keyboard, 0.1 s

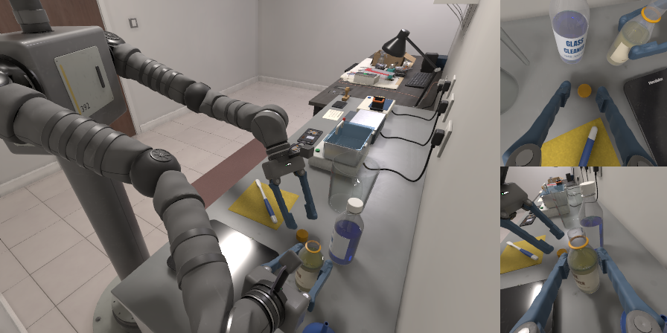R 114 448 319, 60 34 72, 77 0 -64, 48. L 120 471 460, 30 79 -54, -87 0 -49, 48. Camera 526, -1 56 83, 100 2 0

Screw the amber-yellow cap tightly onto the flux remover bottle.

R> x9 L> d1 f6 s3
